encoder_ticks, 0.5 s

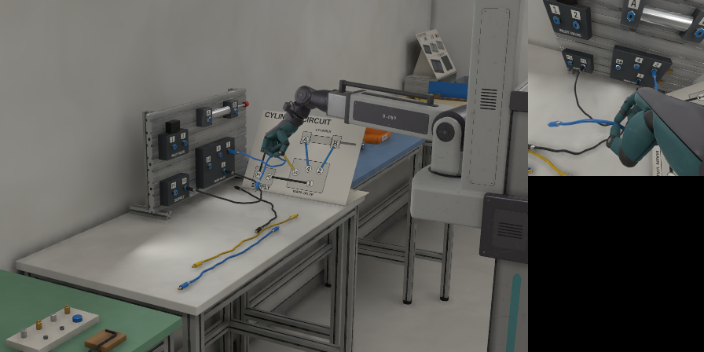R joints 12 93 55 21 -68 5, 655 -26 172, -14 43 -89, 96 -17 -23, 0, tips 18 38 104, 20 55 103, 7 32 70, -8 29 64, -17 31 57. Torso joints 697. Base. Camera -456 2199 809, 44 -86 -27, -89 -46 0
2180,3101,55,2285,1270,2110,0,18,38,104,20,55,103,7,32,70,-8,29,64,-17,31,57,697,0,0,2048

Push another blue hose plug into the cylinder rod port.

2112,3029,35,2273,1381,2094,0,19,48,98,21,46,97,7,33,70,-8,29,63,-16,31,58,697,0,0,2048
